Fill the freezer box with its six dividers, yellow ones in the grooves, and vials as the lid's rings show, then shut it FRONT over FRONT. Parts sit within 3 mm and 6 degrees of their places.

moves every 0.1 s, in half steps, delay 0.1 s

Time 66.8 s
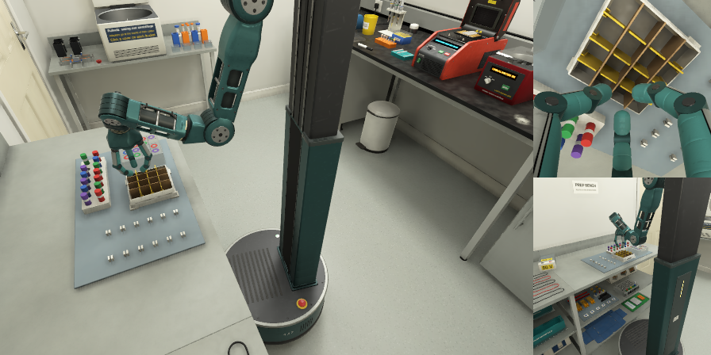C540 R401646438500600500549500413026t500479652i518510652m482511653e465615445

R452500532
R428500550
R412500561
R407500565501500503500
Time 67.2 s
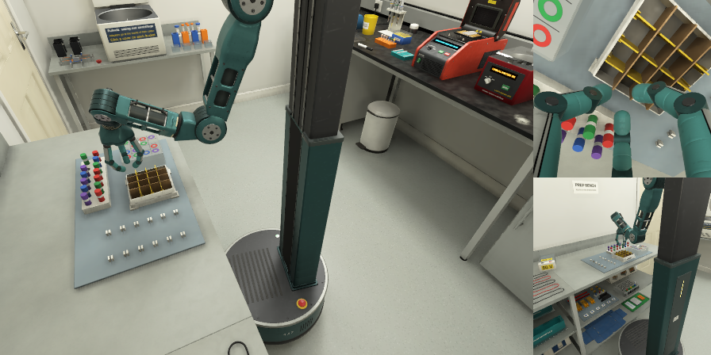C540 R391646445501600500549499413026t500479652i518510652m482511653e458613446

R406498567
R406498567
R406498567
R408500563
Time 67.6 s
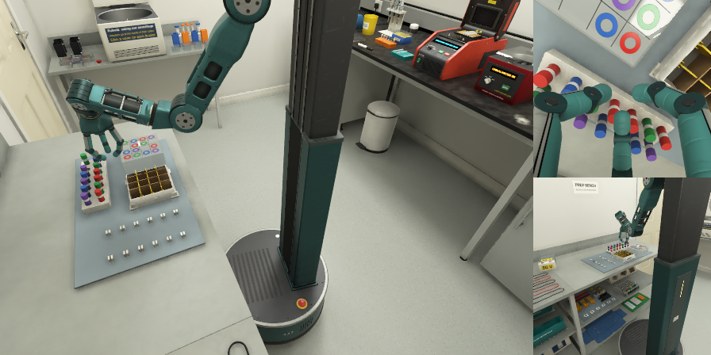C540 R370646459501600500549499413026t500479652i518510652m482511653e442605450

R423506554
R443514540
R467530520
R490540505
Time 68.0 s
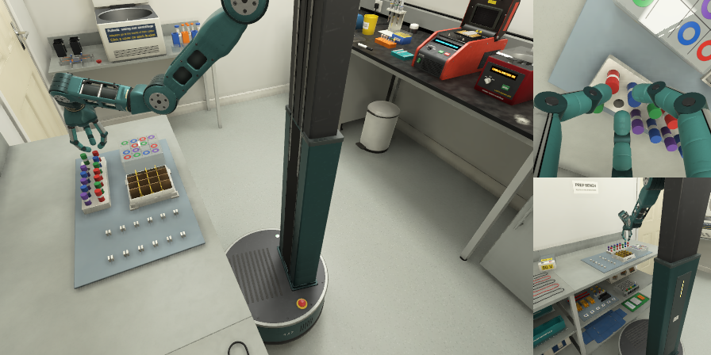C540 R354648471501600500549499413026t500479652i518510652m482511653e428593455

R498536499
R501522498
R501510498
hold
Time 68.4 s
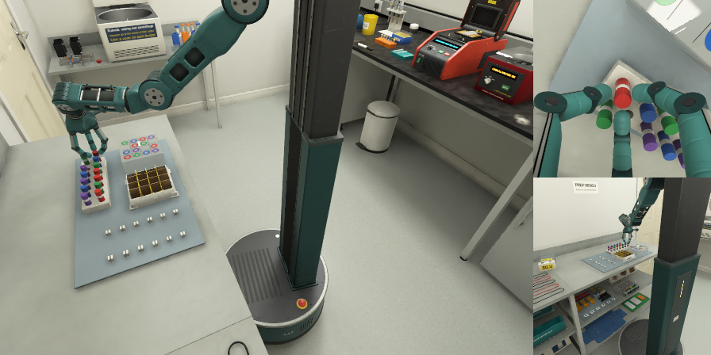C540 R352655472500600500549500413026t500479652i518510652m482511653e426592456

hold
hold
R500500500t500503500i498499500m503498500
R500502500t500505500i496498500m505497500
Rt500505500i496498500
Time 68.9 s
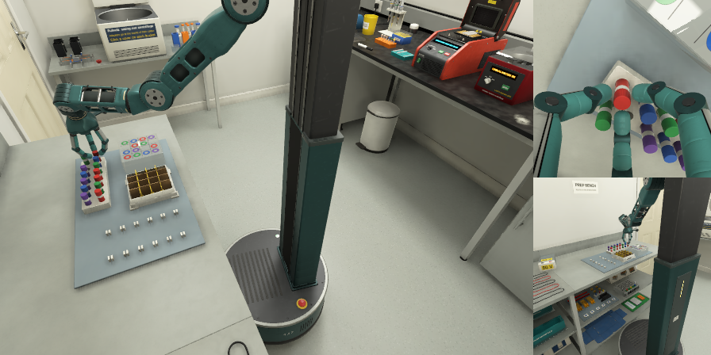C540 R352655472500600500549500413025t500480653i518510652m482510653e427592456

Rt500505500i496497500m505497500
Rt500505500i495497500m505497500
Rt500501499i499499499m502499499
Rt500504498i494497497m506497497
